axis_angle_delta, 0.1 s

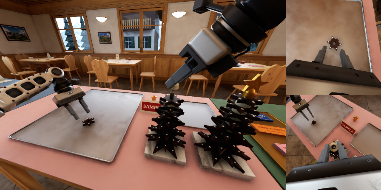R 380 -12 1050, 38 52 -77, 81 -58 1, 26. L 428 382 844, -14 -53 -84, -97 26 0, 44. Base. Camera 130 19 1132, 87 19 -45, 21 -98 0

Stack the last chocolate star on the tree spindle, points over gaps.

right position: 0.0 0.0 -1.5; gripper: 0.0
left position: -0.4 -1.3 -1.9; rotation: -0.43 0.07 0.90 0.2; gripper: 4.4
base: 0.0 0.0 0.0
